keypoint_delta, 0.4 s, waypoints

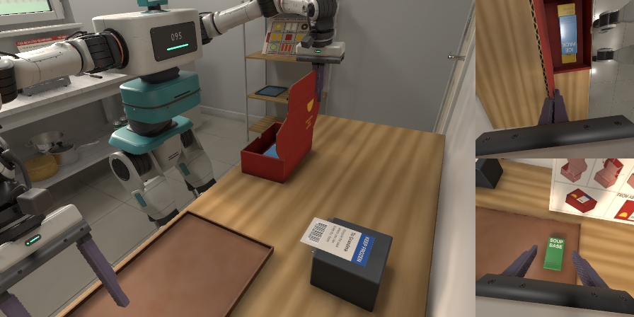R -230 406 246, 40 88 -25, -52 0 -85, 89. L 240 307 911, 7 99 12, -86 0 51, 2. Base. Camera 480, -3 50 87, 100 5 0

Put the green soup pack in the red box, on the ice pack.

R502511500500501499497501500 L500500500504500498496500502 B500500500
